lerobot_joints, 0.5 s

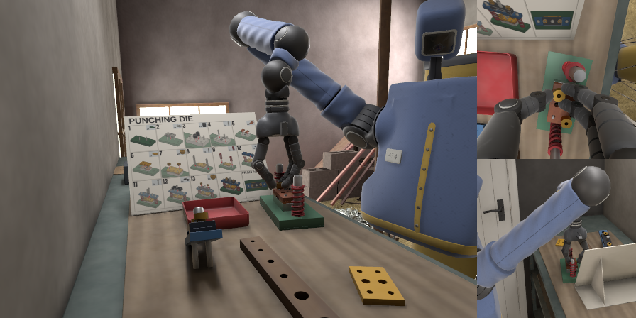R joints 137 28 -114 127 -65 33 18, 565 -67 92, 0 0 -100, -98 19 0, 10, tips 0 -16 175, 15 18 177, -15 14 176. Torso joints 456. Camera 1019 637 281, -43 -89 -15, -90 44 -3
{"j1.pos": 137.1, "j2.pos": 28.2, "j3.pos": -113.8, "j4.pos": 126.6, "j5.pos": -65.3, "j6.pos": 32.6, "j7.pos": 17.8, "grip.pos": 7, "thumb_x.pos": 0.0, "thumb_y.pos": -16.5, "thumb_z.pos": 175.4, "index_x.pos": 15.2, "index_y.pos": 17.6, "index_z.pos": 177.1, "middle_x.pos": -15.2, "middle_y.pos": 14.3, "middle_z.pos": 176.4, "t1.pos": 456.5}

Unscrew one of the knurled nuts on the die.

{"j1.pos": 137.2, "j2.pos": 28.3, "j3.pos": -113.9, "j4.pos": 126.4, "j5.pos": -65.3, "j6.pos": 33.0, "j7.pos": 17.4, "grip.pos": 13, "thumb_x.pos": 0.0, "thumb_y.pos": -21.3, "thumb_z.pos": 176.0, "index_x.pos": 15.2, "index_y.pos": 22.0, "index_z.pos": 177.6, "middle_x.pos": -15.2, "middle_y.pos": 19.6, "middle_z.pos": 176.9, "t1.pos": 457.0}
